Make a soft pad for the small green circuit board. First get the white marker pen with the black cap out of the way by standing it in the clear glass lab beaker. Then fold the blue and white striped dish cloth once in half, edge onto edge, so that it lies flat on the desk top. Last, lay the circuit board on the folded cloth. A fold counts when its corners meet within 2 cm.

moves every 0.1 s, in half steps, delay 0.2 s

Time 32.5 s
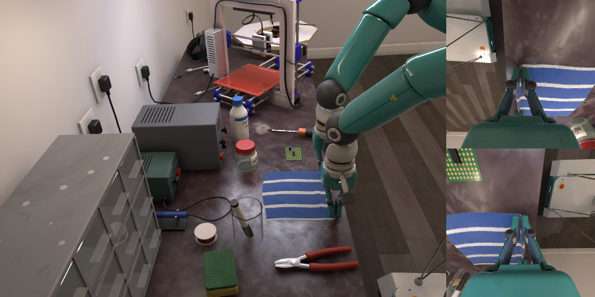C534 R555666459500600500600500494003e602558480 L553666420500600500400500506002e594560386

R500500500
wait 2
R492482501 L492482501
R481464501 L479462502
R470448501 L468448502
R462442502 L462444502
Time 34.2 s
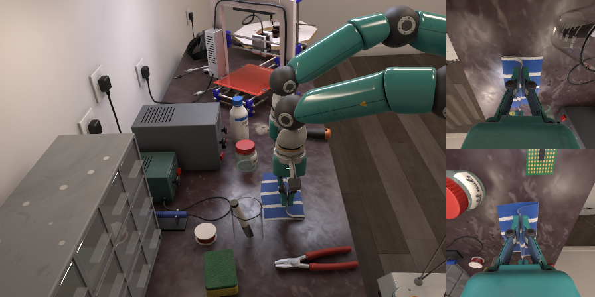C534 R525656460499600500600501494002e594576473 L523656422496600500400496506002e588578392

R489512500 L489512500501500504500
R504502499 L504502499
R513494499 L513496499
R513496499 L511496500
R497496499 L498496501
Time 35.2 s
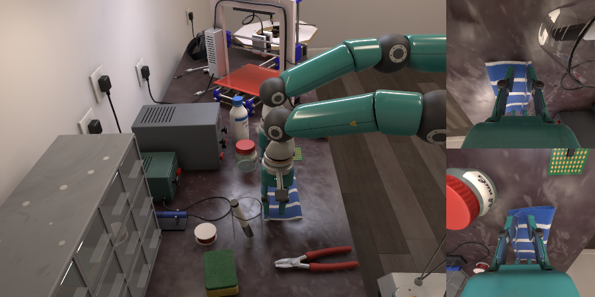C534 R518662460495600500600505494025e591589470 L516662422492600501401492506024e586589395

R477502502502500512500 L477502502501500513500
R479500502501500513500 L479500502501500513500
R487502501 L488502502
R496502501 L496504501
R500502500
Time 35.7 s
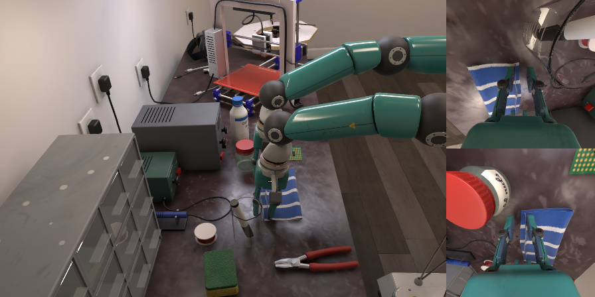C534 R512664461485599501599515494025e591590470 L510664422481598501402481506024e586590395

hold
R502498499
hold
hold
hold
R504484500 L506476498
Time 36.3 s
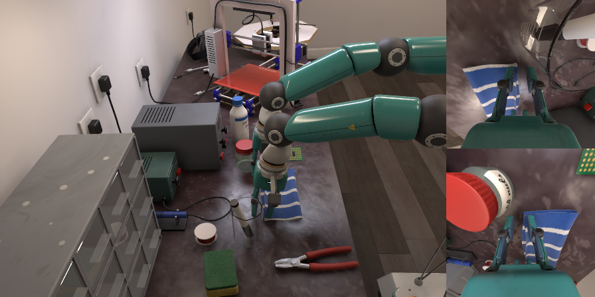C534 R511664461484599501598516494024e591591470 L509664422480598501402480506024e586592395

R508470499 L510452498
R514454499497500499500 L519426493
R520448503497500497505 L530416482
R526442511495498498500 L543422462500500496500
R535442519490498495515 L557438443501500491500
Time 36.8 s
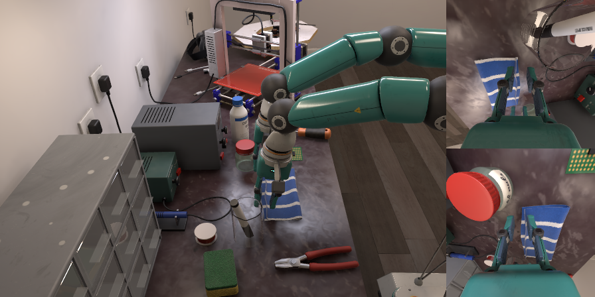C534 R513658461484599500599516493025e592585471 L512653421480598501402480506024e587581393

R544454535486500492500 L562454429500500489500
R548470546484500491518 L565466423498500490500
R550482551482498492500 L566472421498498488500
R550488551481498490515 L566470421499498487500
R550492551483498489500 L567470418499500487500
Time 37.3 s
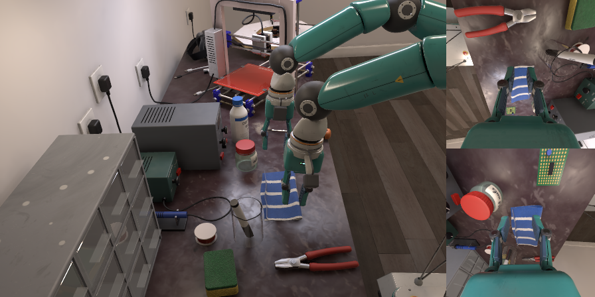C534 R524647469490599488599509493049e597568482 L528640404487599501401487506024e595556378

R547498548486498491508 L566470421498500490500
R539508540489500494500 L562472427498500490500
R531518531492500497500 L556476433498500490500
R520522518 L544482447499500492500
R511520511 L530486462500500494500
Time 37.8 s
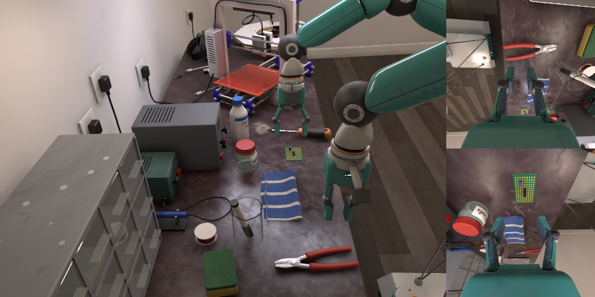C534 R535647482497597476600501493063e603563495 L544633386495600500400495506024e607542362

R507510506 L516490481
hold
L500498500
hold
hold
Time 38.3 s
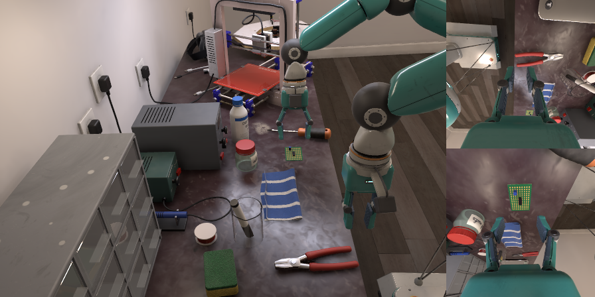C534 R538651485498597474600500493063e604564498 L551630377500600500400500506024e612538357

hold
R501518497
R501542497
R501554497499502498500
R502552499
R502542499
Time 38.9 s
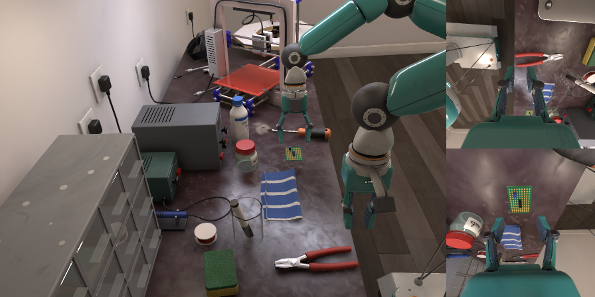C534 R538656484498597474600500494063e603566498 L551630377500600500400500506024e612538357

R502528499501500502493
hold
R501498502500500500484
hold
R503498501
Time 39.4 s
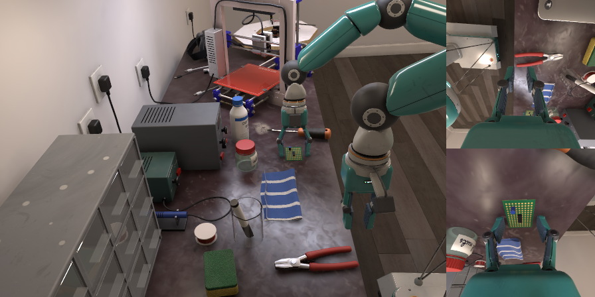C534 R538666484498597474600500493062e600572499 L551630377500600500400500506024e612538357

hold
hold
hold
R502476499
R499454492
R490446468
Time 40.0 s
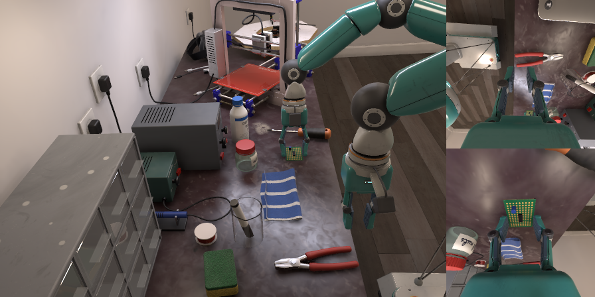C534 R538666484498597474600500493049e600572499 L551630377500600500400500506024e612538357

R481456439
R471472419
R468490407
R466496402
R466496402
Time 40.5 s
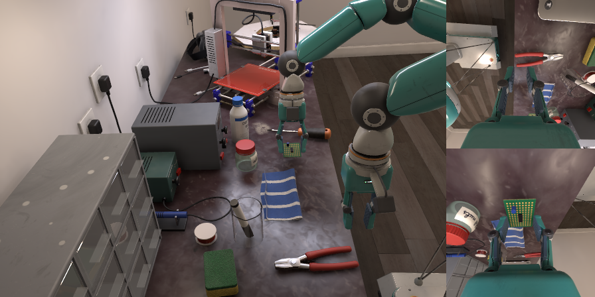C534 R534655473498597474600500493049e600568492 L551630377500600500400500506024e612538357

R469496403499498503500
R470502407
R475518426
R482534449500500500500
R492538473
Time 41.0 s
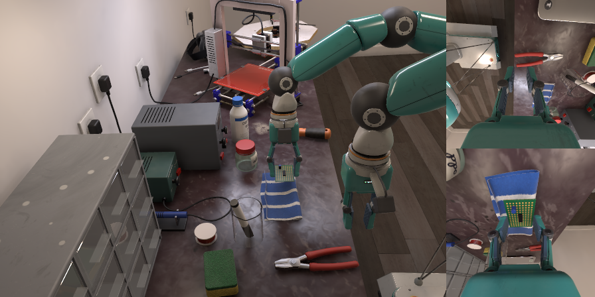C534 R525655446498597474600500494049e594577474 L551630377500600500400500506024e612538357

R496534491
R500518500
hold
hold
hold
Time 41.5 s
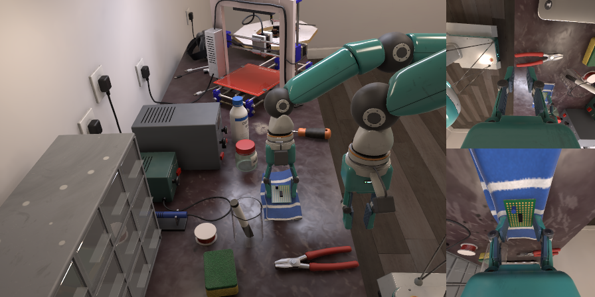C534 R523664439498597474600500494049e591587467 L551630377500600500400500506024e612538357

R500498500500500500509
hold
hold
hold
hold
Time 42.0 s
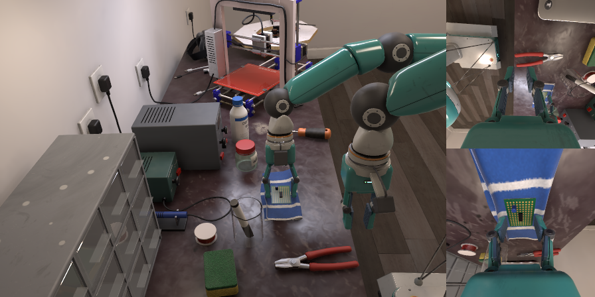C534 R522665439498597474600500494053e591588468 L551630377500600500400500506024e612538357

hold
R502496499
hold
R502484499
R502466499
R504444505
R507426512
R516416526
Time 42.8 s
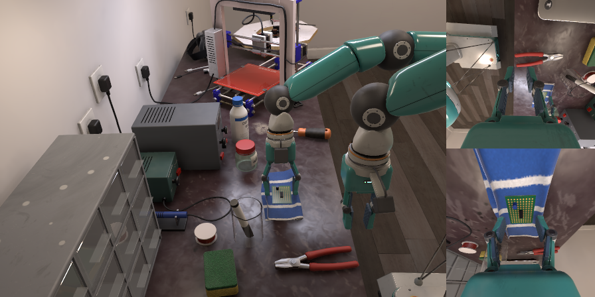C534 R523661439498597474600500494058e592585468 L551630377500600500400500506024e612538357

R524416540
R530426550
R532438554
R527450547
R520462535
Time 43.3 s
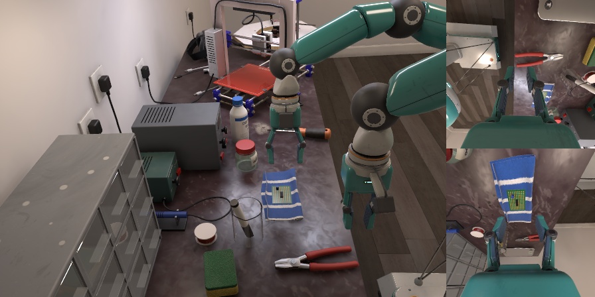C534 R527641447498597474600500493058e597567475 L551630377500600500400500506024e612539357

R512478521
R506490510
hold
R502498499
hold
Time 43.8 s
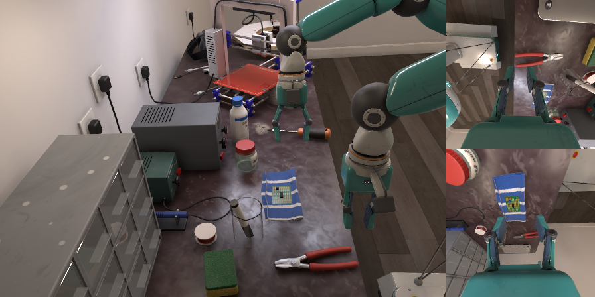C534 R531633456498597474600500494058e602559481 L551630377500600500400500506024e612538357

hold
hold
hold
hold
hold
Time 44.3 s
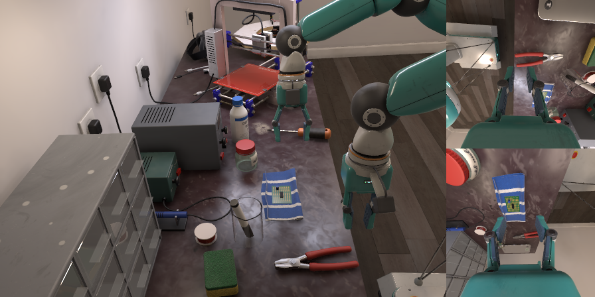C534 R532633455498597474600500494058e602559481 L551630377500600500400500506024e612538357

hold
hold
hold
hold
hold
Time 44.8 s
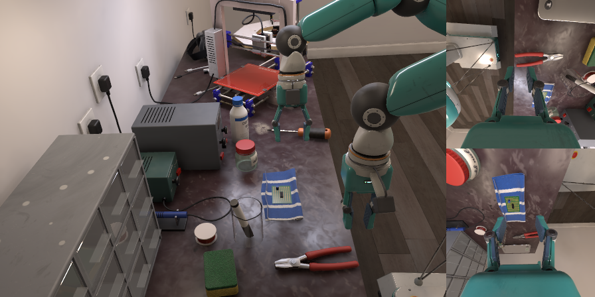C534 R532633455498597474600500494058e602559481 L551630377500600500400500506024e612538357

done
